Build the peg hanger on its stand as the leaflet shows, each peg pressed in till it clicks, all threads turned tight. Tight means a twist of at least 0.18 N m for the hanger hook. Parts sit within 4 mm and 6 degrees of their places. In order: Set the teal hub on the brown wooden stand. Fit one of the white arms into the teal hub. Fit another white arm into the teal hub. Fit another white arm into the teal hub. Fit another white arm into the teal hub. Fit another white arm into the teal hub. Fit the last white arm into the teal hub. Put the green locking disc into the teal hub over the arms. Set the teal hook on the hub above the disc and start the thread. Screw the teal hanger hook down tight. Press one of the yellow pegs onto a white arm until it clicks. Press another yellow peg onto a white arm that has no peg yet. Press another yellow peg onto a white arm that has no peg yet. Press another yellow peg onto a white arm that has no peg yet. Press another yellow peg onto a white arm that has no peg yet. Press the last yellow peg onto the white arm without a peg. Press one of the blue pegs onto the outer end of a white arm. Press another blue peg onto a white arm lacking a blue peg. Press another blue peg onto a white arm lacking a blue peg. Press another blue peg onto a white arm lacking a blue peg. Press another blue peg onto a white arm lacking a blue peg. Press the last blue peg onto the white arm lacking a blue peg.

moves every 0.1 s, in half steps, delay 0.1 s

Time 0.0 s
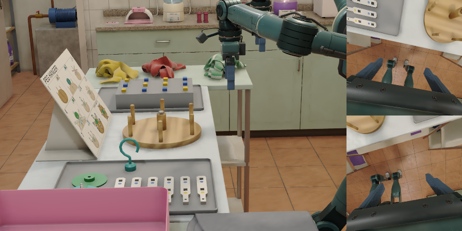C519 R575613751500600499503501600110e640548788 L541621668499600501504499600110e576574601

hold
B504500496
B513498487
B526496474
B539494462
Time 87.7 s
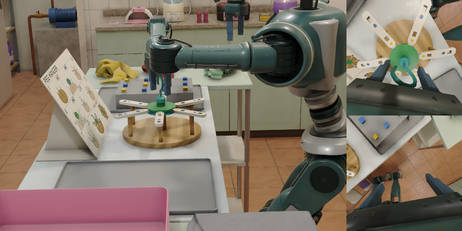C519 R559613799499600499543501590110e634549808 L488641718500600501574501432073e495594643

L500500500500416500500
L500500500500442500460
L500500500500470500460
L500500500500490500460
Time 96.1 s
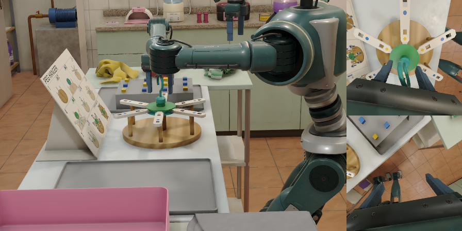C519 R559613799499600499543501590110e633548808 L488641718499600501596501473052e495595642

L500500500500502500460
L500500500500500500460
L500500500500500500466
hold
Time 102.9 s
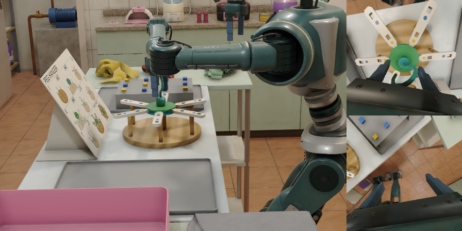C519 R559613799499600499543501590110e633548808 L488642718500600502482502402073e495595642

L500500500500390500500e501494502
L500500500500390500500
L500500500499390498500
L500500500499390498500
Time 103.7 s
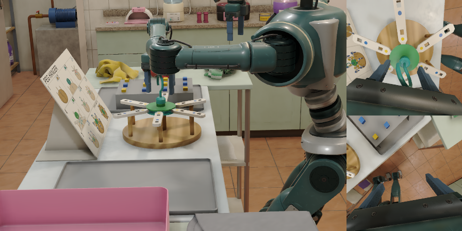C519 R559613799499600499543501590110e633549808 L488642718499600501595501470073e495595643

L502500499500490500460
L502500499500498500460
L500500500500500500460
L498500501500502500460
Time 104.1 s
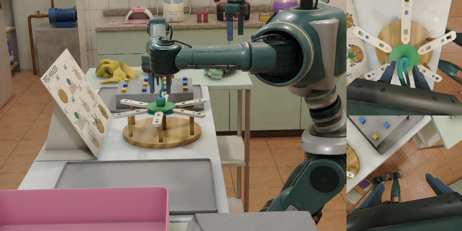C519 R559613799499600499543501590110e633549808 L488642718499600501597501474036e495595643

L500500500500502500464
hold
hold
hold
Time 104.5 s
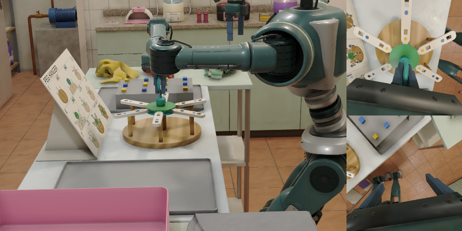C519 R559613799499600499543501590110e633549808 L488642718499600501596501474008e495595643

hold
hold
L500500500500502500500
L500500500500520500500
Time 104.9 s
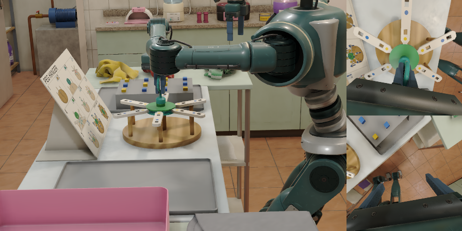C519 R559613799499600499543501590110e633549808 L488642718500600501596501473007e495595643

L500500500500542500500
L500500500500572500500
L500500500500596500500
L500500500500608500500
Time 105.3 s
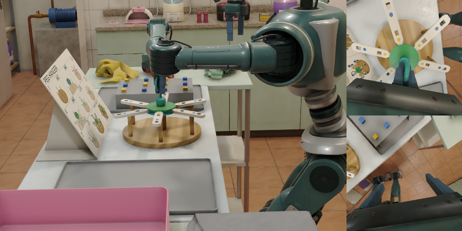C519 R559613799499600499543501590110e633549808 L488642718500600501572501431007e495595643

L500500500500610500500
L500500500500610500500e500496500
L500500500500610500500
L500500500500610500500
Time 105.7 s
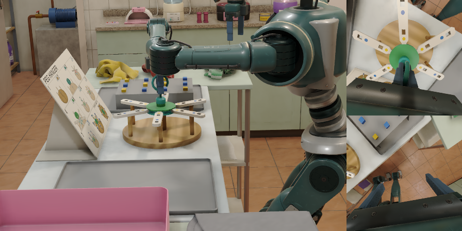C519 R559613799499600499543501590110e633548808 L488642718500600501499501400007e495595643

L500500500500610500500
L500500500500610500500
L500500500500612500500
L499500498500610500500
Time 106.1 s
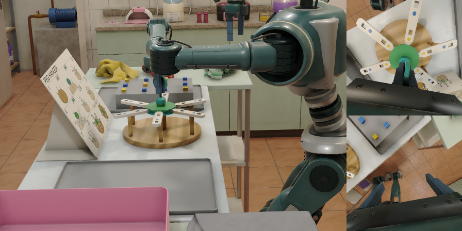C519 R559613799499600499543501590110e633548808 L488642718500600501426501433007e495595643

L499500498501610502500
L499500498501610502500
L499502498500610500500
L500502500498610501500
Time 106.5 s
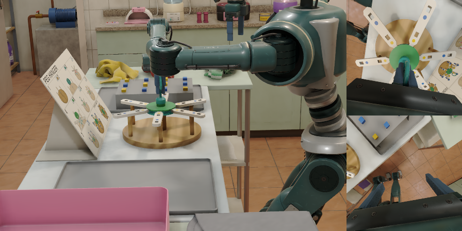C519 R559613799499600499543501590110e633548808 L488642718500600502400500508007e495596642

L500502500498610501500
L499502498500610500500
L499502498500610500500
L499502498500610500500
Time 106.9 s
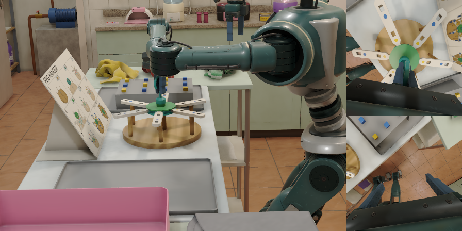C519 R559613799499600499543501590110e633548808 L488642718500600501438499578007e495596643

L499502498500612500500e499494498
Re499506503 L499502498501610502500
L500502500499610503500
L498502501498610501500
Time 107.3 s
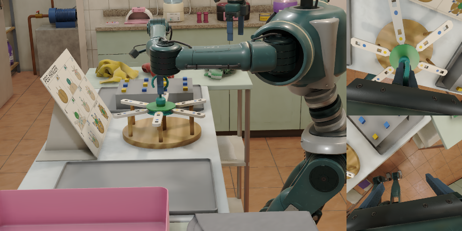C519 R559613799499600499543501590110e633549808 L488642718500600502515498599007e495595642

L498502501498610501500
L497502499500608500500
L497502499501606502500
L498502501501586502500
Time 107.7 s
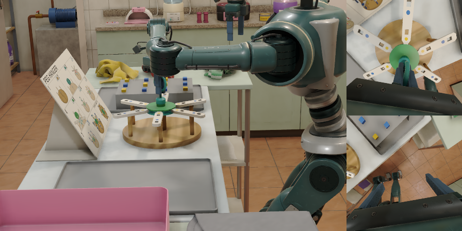C519 R559613799499600499543501590110e634549808 L488642718500600501582499558007e495596643

L498502501500558500500
L498502501500530500500
hold
L500500500501502502500
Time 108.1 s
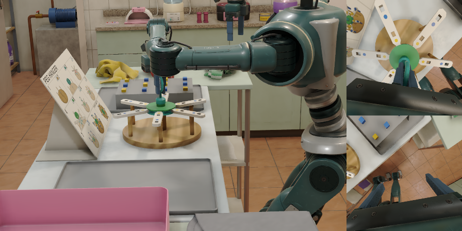C519 R559613799499600499543501590110e633549808 L488642718500600501594500533007e495596643

hold
hold
L498500501500500500513
hold
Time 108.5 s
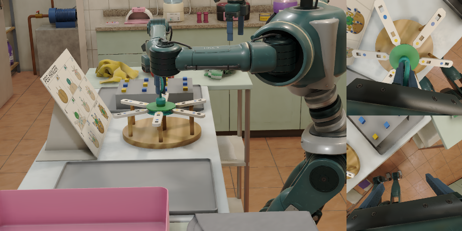C519 R559613799499600499543501590110e633549808 L488642718500600501594500533009e495596643

hold
hold
L500500500500496500540
L500500500500478500540
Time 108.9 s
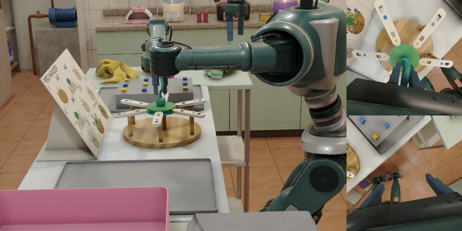C519 R559613799499600499543501590110e633549808 L488642718500600501594500534029e495596643

L500500500500454500540
L500500500500422500535
L500500500500398500500
L500500500500388500500e499496498
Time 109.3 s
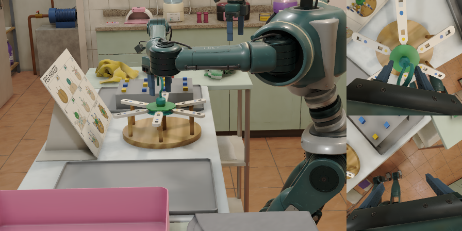C519 R559613799499600499543501590110e633549808 L488642718500600501564499577065e495596643

L500500500500386500500
L500500500500386500500
L500502500502386499500
L500500500502386499500
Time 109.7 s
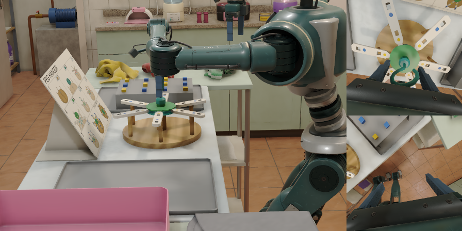C519 R559613799499600499543501590110e633549808 L488642718500600501485499599073e495596643

L500500500500384500500
L500500500500384500500e498494501
L500500500500390500500
L500500500500410500500
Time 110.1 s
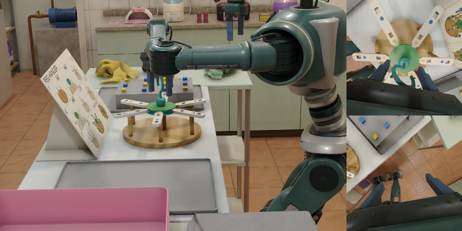C519 R559613799499600499543501590110e633548808 L488642718499600501416499554073e495595643

L502500499500436500460
L500500500500466500460
L500500500500490500460
L500500500500500500460
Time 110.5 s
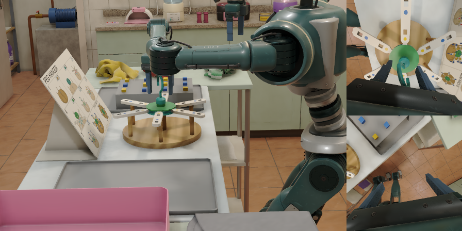C519 R559613799499600499543501590110e633549808 L488642718499600501404499527053e495595643

L500500500500500500460
L500500500500500500460
L500500500500500500465
hold
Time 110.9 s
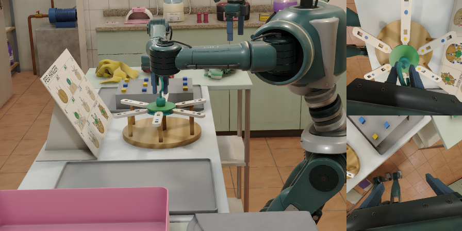C519 R559613799499600499543501590110e633548808 L488642718500600501404499527018e495595643

hold
hold
hold
hold
